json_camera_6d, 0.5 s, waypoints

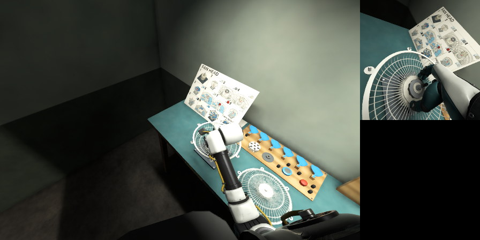R 183 108 745, 0 69 72, 12 -72 69, 68, tips 14 6 124, 24 88 126, 6 88 126, -10 41 64, -22 40 58. Base. Head -15 46. Camera 708, 0 -69 -72
{"arm": {"position": [0.183, 0.108, 0.745], "rotation": [-0.993, -0.085, 0.084, 0.120, -0.717, 0.686], "gripper": 0.068, "thumb": [0.014, 0.006, 0.124], "index": [0.024, 0.088, 0.126], "middle": [0.006, 0.088, 0.126], "ring": [-0.010, 0.041, 0.064], "little": [-0.022, 0.040, 0.058]}, "base": [0.000, 0.000, 0.000], "head": [-0.262, 0.802]}

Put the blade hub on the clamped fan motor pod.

{"arm": {"position": [0.183, 0.077, 0.714], "rotation": [-0.993, -0.084, 0.084, 0.119, -0.717, 0.687], "gripper": 0.068, "thumb": [0.014, 0.005, 0.124], "index": [0.024, 0.088, 0.126], "middle": [0.006, 0.088, 0.126], "ring": [-0.010, 0.040, 0.066], "little": [-0.022, 0.040, 0.058]}, "base": [0.000, 0.000, 0.000], "head": [-0.261, 0.802]}
